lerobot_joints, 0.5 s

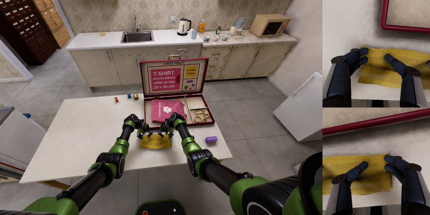R joints -6 26 52 41 -75 89, 605 -95 19, 0 -1 -100, -5 -100 0, 37, tips 0 -28 146, 12 26 147, -12 26 147. L joints -8 30 45 42 -73 86, 616 73 19, 0 0 -100, -1 -100 0, 37, tips 0 28 145, 12 -26 146, -12 -26 146. Torso joints 734. Base. Head -6 49. Camera 110 -8 937, 65 -7 -75, -10 -100 0
{"right_j1.pos": -6.2, "right_j2.pos": 25.8, "right_j3.pos": 51.7, "right_j4.pos": 40.9, "right_j5.pos": -74.5, "right_j6.pos": 88.7, "right_grip.pos": 29, "right_thumb_x.pos": 0.0, "right_thumb_y.pos": -27.5, "right_thumb_z.pos": 145.5, "right_index_x.pos": 11.5, "right_index_y.pos": 26.4, "right_index_z.pos": 146.7, "right_middle_x.pos": -11.5, "right_middle_y.pos": 26.3, "right_middle_z.pos": 146.7, "left_j1.pos": -8.2, "left_j2.pos": 30.0, "left_j3.pos": 44.7, "left_j4.pos": 41.7, "left_j5.pos": -73.2, "left_j6.pos": 85.6, "left_grip.pos": 29, "left_thumb_x.pos": 0.0, "left_thumb_y.pos": 27.7, "left_thumb_z.pos": 145.5, "left_index_x.pos": 11.5, "left_index_y.pos": -25.7, "left_index_z.pos": 146.4, "left_middle_x.pos": -11.5, "left_middle_y.pos": -26.2, "left_middle_z.pos": 146.5, "t1.pos": 733.6, "forward.pos": 0.0, "left.pos": 0.0, "turn_left.pos": 0.0, "pan.pos": -5.7, "tilt.pos": 48.8}

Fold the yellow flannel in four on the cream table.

{"right_j1.pos": -6.9, "right_j2.pos": 26.1, "right_j3.pos": 50.5, "right_j4.pos": 41.1, "right_j5.pos": -73.7, "right_j6.pos": 88.6, "right_grip.pos": 17, "right_thumb_x.pos": 0.0, "right_thumb_y.pos": -19.9, "right_thumb_z.pos": 145.6, "right_index_x.pos": 11.5, "right_index_y.pos": 17.9, "right_index_z.pos": 146.6, "right_middle_x.pos": -11.5, "right_middle_y.pos": 18.0, "right_middle_z.pos": 146.6, "left_j1.pos": -8.9, "left_j2.pos": 30.2, "left_j3.pos": 43.9, "left_j4.pos": 41.8, "left_j5.pos": -72.5, "left_j6.pos": 85.8, "left_grip.pos": 17, "left_thumb_x.pos": 0.0, "left_thumb_y.pos": 20.0, "left_thumb_z.pos": 145.6, "left_index_x.pos": 11.5, "left_index_y.pos": -17.6, "left_index_z.pos": 146.4, "left_middle_x.pos": -11.5, "left_middle_y.pos": -18.3, "left_middle_z.pos": 146.4, "t1.pos": 733.1, "forward.pos": 0.2, "left.pos": 0.0, "turn_left.pos": 0.0, "pan.pos": -5.6, "tilt.pos": 48.8}
